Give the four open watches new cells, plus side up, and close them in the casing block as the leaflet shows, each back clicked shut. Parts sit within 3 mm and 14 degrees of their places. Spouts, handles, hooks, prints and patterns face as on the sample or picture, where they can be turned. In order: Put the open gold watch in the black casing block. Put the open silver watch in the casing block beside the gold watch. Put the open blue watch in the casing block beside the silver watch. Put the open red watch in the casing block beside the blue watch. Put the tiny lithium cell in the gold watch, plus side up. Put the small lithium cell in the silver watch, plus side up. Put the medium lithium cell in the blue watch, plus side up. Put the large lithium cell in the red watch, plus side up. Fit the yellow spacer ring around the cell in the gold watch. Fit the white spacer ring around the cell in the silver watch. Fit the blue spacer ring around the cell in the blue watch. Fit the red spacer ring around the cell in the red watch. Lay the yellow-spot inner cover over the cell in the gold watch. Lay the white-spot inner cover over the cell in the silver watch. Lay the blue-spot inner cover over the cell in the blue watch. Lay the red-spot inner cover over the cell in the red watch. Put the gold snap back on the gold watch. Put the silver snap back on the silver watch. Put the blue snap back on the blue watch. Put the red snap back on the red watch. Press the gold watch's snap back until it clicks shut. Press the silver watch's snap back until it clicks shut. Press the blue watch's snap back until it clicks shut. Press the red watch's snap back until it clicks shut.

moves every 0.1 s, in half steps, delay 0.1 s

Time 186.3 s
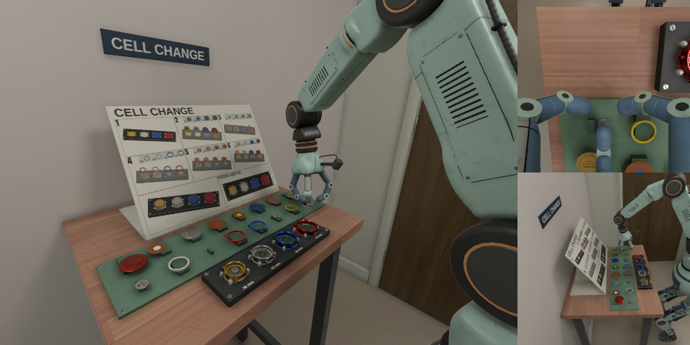C518 R541574405516597484404511474034t500475633i522513633m479512633e558463349

hold
R498506499
R500514500
R500514500
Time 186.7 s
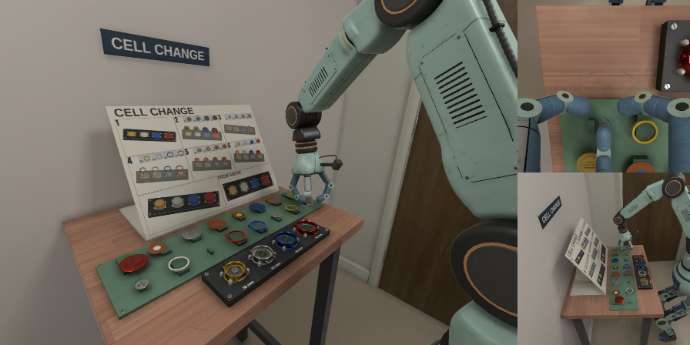C518 R541575405516597484404511474034t500475633i521513633m479512633e558464349

R500510500
R502506497
R503502490
R505500487
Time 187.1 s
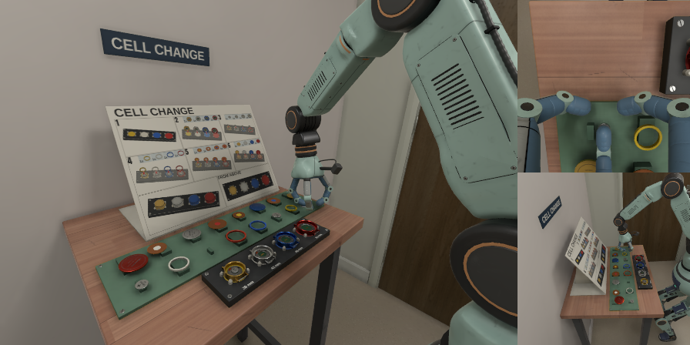C518 R541577405516597484404511474033t500475633i522513633m479512632e557464350

R506502485
R508502486
R505500487m499501501
R501492494502500501500
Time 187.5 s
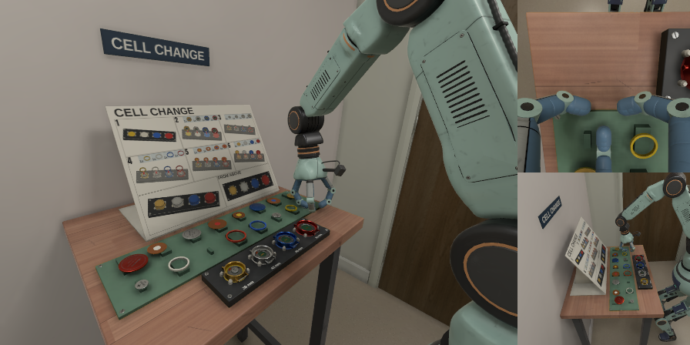C518 R542577402516597484404511474033t500475633i522513633m479512632e558463348

R497486501503500502500m498501501
R491488511510500511500m499500500
R483492518519500518500
R482496519521500519500
